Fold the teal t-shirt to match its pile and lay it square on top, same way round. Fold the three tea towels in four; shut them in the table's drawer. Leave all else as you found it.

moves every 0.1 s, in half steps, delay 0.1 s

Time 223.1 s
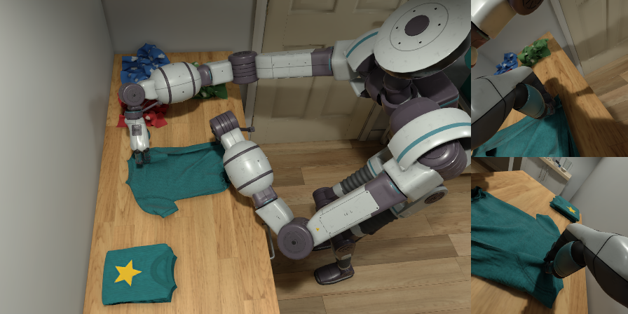C552 R423791474500600500512500401000t521546654i529564655m505561653e516738549 L497794501500600499521499402000t521451654i530437655m506439654e560778389

R504514485 L502508494
hold
hold
R500500500
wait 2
R500500497t504533486i499479490m502495496 L500500497t504468486i498520491m501508495
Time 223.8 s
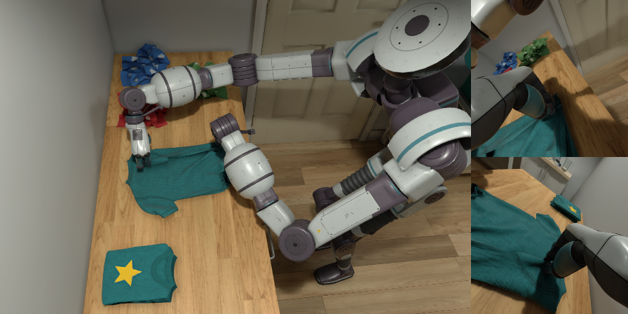C552 R424794472500600500512500401000t521546654i529564655m505561653e516740547 L498796500500600499521499402000t521451654i530437655m506439654e561779387

R501500496t502512495i500497498m501508500 L501500496t502490495i499501498m500493499
R501500496t500490499i500516499m500518501 L501500496t500513499i499483499m500484500
R502500494t500483500i499520500m500522501 L502500494t500521500i498479501m500479501
R501500493t500479501i499522500m500519501 L502500494t501524501i498478499m500482501
R501500493t500488500i500512499m500510500 L501500493t500512500i499489499m500489500
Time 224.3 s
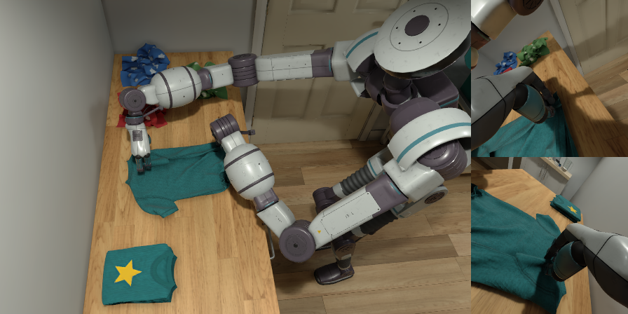C552 R424794470500600500512500401016t521540653i530576655m506577654e516740547 L498796499500600499521499402015t521459653i531424655m506424654e562779387

R501500496t500497500i500503499m500503500 L501500496t500503500i499497499
R501500496 L501500496t500499500
R501500496 L501500496
R502500494 L499500494
R502500494 L502500494
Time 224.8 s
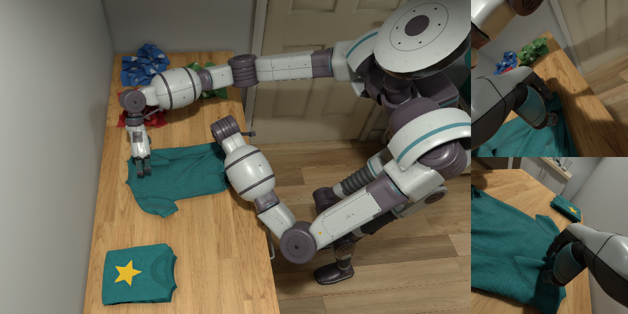C552 R425794469500600500512500401037t521529653i530587654m506587654e515740546 L498796497500600499521499402037t521471653i530414654m506413654e562779385

R502500494 L502500494
R499500494 L501500496
R501500493 L499500494
L501500496501500498500
hold
